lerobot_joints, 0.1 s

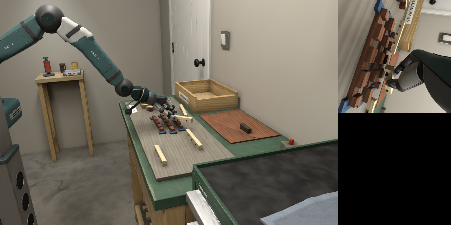R joints 87 51 94 -28 -67, 71 -714 66, -52 -63 -58, 77 -64 0, 0, tips 15 35 125, 16 59 126, 6 40 64. Torso joints 662. Base. Camera -994 -537 465, 93 -14 -34, -16 -99 -4
{"j1.pos": 87.1, "j2.pos": 51.1, "j3.pos": 94.3, "j4.pos": -27.8, "j5.pos": -66.9, "grip.pos": 0, "thumb_x.pos": 14.8, "thumb_y.pos": 35.4, "thumb_z.pos": 124.6, "index_x.pos": 15.6, "index_y.pos": 58.9, "index_z.pos": 125.6, "middle_x.pos": 5.8, "middle_y.pos": 40.4, "middle_z.pos": 63.5, "t1.pos": 662.0, "forward.pos": 0.0, "left.pos": 0.0, "turn_left.pos": 0.0}

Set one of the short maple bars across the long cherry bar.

{"j1.pos": 87.0, "j2.pos": 51.1, "j3.pos": 94.1, "j4.pos": -27.7, "j5.pos": -66.9, "grip.pos": 0, "thumb_x.pos": 16.4, "thumb_y.pos": 49.7, "thumb_z.pos": 119.9, "index_x.pos": 17.7, "index_y.pos": 44.4, "index_z.pos": 120.6, "middle_x.pos": 5.8, "middle_y.pos": 40.3, "middle_z.pos": 63.5, "t1.pos": 662.0, "forward.pos": -66.1, "left.pos": -2.7, "turn_left.pos": 5.1}
